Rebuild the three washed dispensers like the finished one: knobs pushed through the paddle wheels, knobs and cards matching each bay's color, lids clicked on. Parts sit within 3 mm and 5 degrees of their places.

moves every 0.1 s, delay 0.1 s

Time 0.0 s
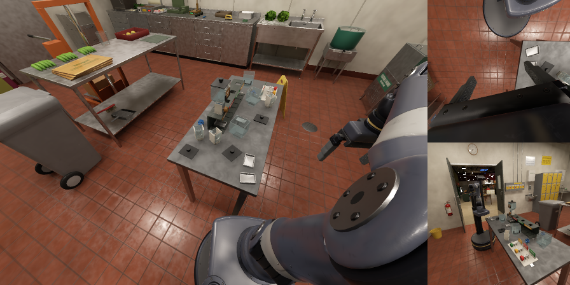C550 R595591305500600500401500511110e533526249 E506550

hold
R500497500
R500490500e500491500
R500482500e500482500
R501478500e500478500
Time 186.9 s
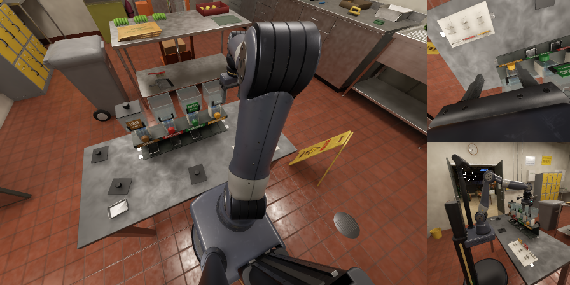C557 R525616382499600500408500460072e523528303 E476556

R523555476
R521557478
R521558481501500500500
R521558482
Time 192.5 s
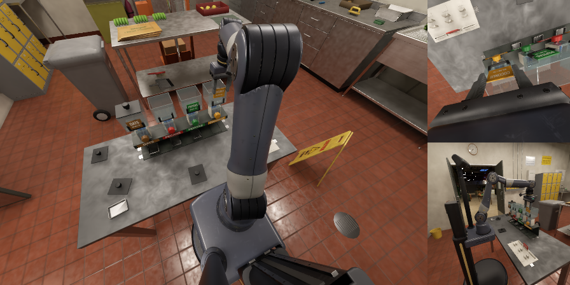C557 R510607391490599498409490460060e521531310 E476556

R499509503
R500508501
R501506500
R502504500
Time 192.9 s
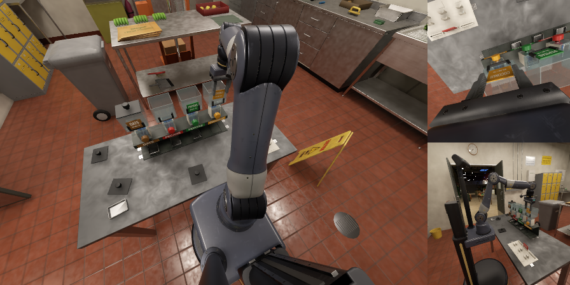C557 R510611393488599498409488459060e521532312 E476556

R501503500501500498500
R500505499502500496500
R498506498503500494500
R497508498503500493500
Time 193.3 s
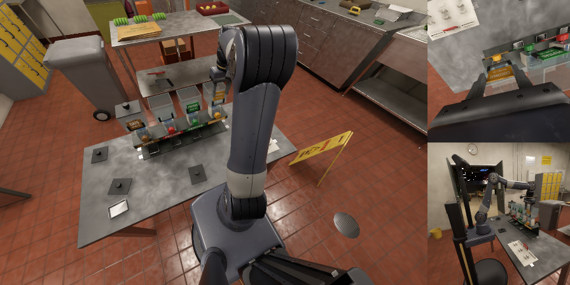C557 R510614393492600499409492459060e520532311 E476556

R498509498502500495500
R500509499
R501508499
R500507500
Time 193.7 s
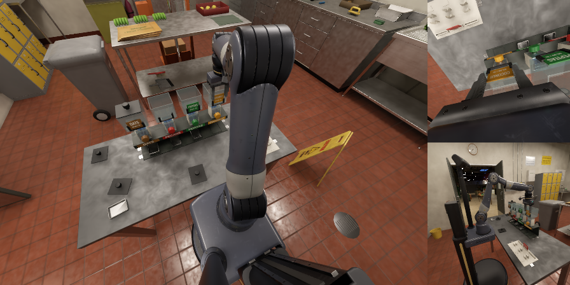C557 R509617392498600502409499459060e519532311 E476556

hold
hold
hold
R501500499500500500508
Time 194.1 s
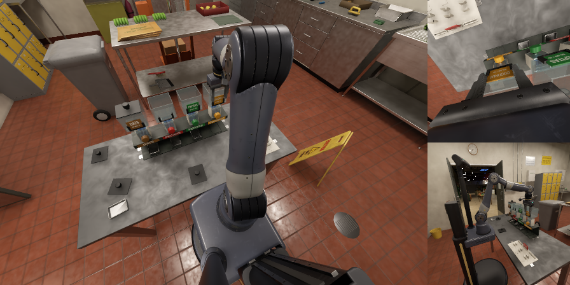C557 R509619392498600502409499459060e518532312 E476556

hold
hold
hold
R502497495
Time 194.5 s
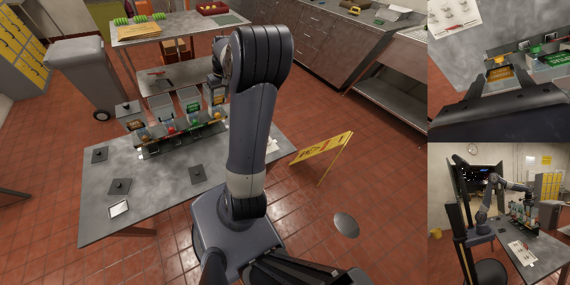C557 R509619392498600502409499459068e519532312 E476556

R506492487
R514494480500500500504
R524503477
R534518480
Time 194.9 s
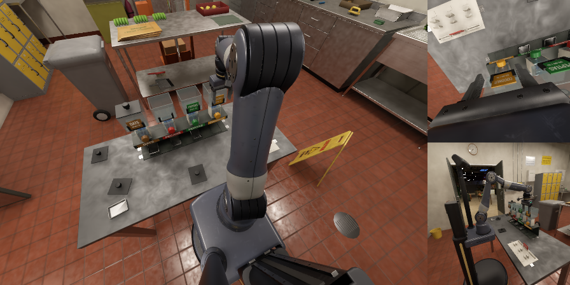C557 R513618386498600502409499459072e520530307 E476556

R542533485
R546543490
R548547491501501499500
R548545491
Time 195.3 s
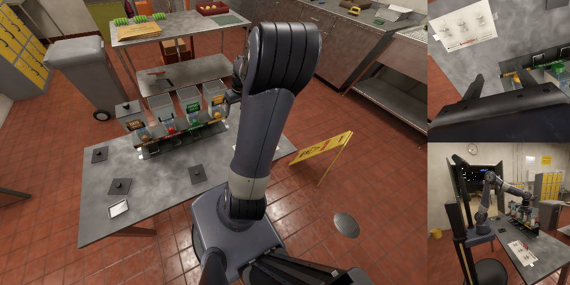C557 R533635379498600502409499460072e526530308 E476556

R549543490
R549542490
R549543488
R541542489
